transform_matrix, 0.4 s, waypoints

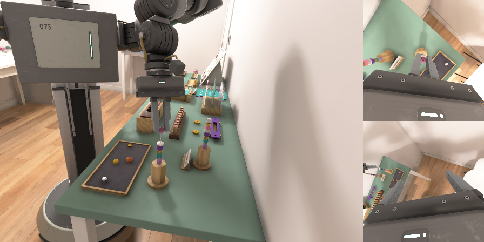R 415 -338 340, 63 29 -72, 14 -95 -27, 110. L 614 211 176, 34 -3 -94, -9 -100 0, 14. Base. Camera 1043 57 407, -82 39 -42, 39 91 9
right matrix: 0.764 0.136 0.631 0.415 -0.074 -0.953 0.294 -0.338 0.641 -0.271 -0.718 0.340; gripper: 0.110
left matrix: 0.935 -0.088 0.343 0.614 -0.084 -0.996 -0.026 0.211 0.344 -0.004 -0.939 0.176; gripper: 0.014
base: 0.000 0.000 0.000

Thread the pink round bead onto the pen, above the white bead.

left matrix: 0.935 -0.088 0.343 0.614 -0.084 -0.996 -0.027 0.211 0.344 -0.004 -0.939 0.171; gripper: 0.000
